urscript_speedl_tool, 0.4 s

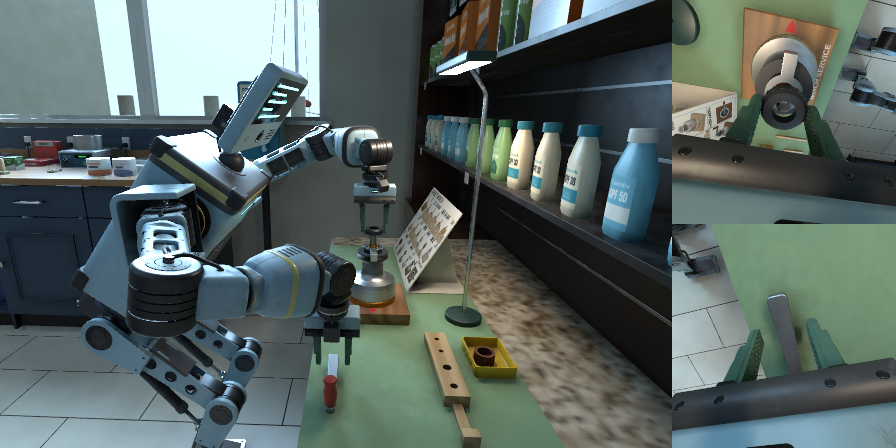R -3 508 729, 1 99 13, 100 -1 -4, 50. L 107 313 1047, 0 100 -1, -100 1 8, 49. Base. Camera 559, 0 28 96, 100 -1 0

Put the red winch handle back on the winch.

speedl(in_tool([-0.008, -0.001, 0.071, -0.02, 0.01, 0.02]), a=5) # right
rq_move(232) # right
speedl(in_tool([-0.006, -0.001, 0.068, -0.02, 0.01, 0.00]), a=5) # left
rq_move(164) # left
set_base([0.000, 0.000, 0.000])
